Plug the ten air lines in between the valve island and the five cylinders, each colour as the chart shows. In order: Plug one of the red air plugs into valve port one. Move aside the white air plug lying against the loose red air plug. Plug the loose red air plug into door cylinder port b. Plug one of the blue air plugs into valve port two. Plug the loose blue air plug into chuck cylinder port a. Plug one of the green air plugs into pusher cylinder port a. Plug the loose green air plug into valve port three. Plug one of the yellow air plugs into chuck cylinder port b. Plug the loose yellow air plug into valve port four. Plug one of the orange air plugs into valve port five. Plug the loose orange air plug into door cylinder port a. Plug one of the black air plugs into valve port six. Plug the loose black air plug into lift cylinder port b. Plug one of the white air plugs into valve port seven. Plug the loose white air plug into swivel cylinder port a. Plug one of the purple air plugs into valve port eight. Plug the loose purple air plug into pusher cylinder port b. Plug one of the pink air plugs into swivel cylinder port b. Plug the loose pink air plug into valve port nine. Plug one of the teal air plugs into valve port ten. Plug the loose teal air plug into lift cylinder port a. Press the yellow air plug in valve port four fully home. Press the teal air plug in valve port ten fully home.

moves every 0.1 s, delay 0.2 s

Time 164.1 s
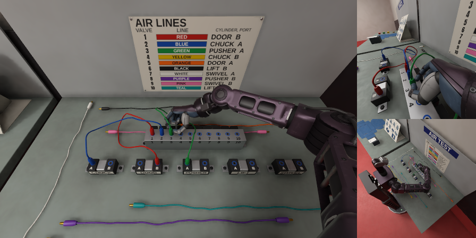C550 R493616331454570445424501565003t516527592i515547592m505538552r492536547l482535543e580575296 E500550

Rt502523483i505479482
Rt502518488i504483487
Rt500507497i501494497
Rt500499500i500501500
Rt500496500i499503500
Rt500494500i499505500
Rt499489499i498513499m500499504r500500501l500498502
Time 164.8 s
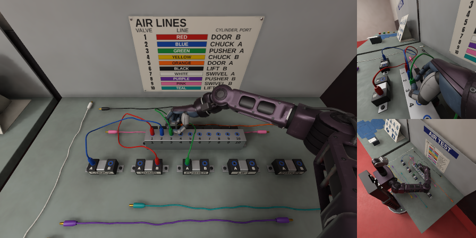C550 R493616331454570445424500565003t515527592i515547592m505538552r492536547l482535543e580575296 E500550

Rt499494499i499511499m500500505r500498505l500499502
Rt499499499i499506499m500500506r500499504l500498505
R500499500m500500505l501499503
R502494503t500502500i500499500m500500504r500500502
R505487506m500500503l500500501
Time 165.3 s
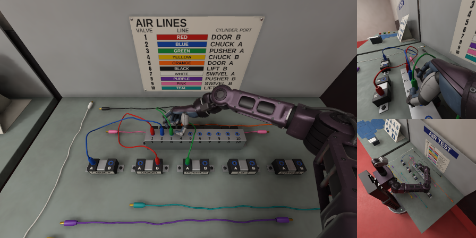C550 R493616330454570445424500564018t514519590i514560591m505537558r492535551l482533547e580575297 E500550

R508475508501501498500r500500502l500500501
R510465508502502495500l500500501e508470502
R509452502504504491500r500500502l500500501
R506445495505506488500l500500501
R503448492506506487500l501500501
